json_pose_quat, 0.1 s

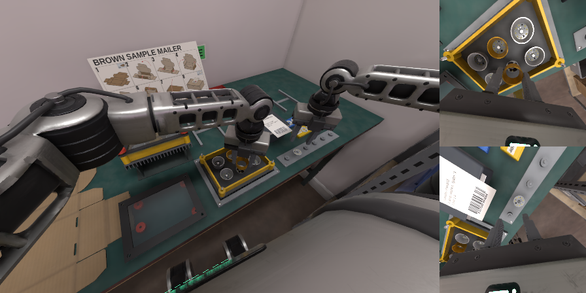R 318 -415 97, 0 0 -100, -63 -78 0, 41. L 326 -198 77, -1 0 -100, -62 -78 1, 40. Base. Head -23 50. Camera 111 -30 462, 59 -25 -77, -39 -92 0
{"right": {"position": [0.318, -0.415, 0.097], "rotation": [0.001, 0.943, -0.333, -0.001], "gripper": 0.041}, "left": {"position": [0.326, -0.198, 0.077], "rotation": [0.002, 0.944, -0.329, -0.003], "gripper": 0.040}, "base": [0.000, 0.000, 0.000], "head": [-0.396, 0.871]}

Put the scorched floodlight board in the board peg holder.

{"right": {"position": [0.319, -0.409, 0.097]}, "left": {"position": [0.324, -0.175, 0.098], "gripper": 0.039}}
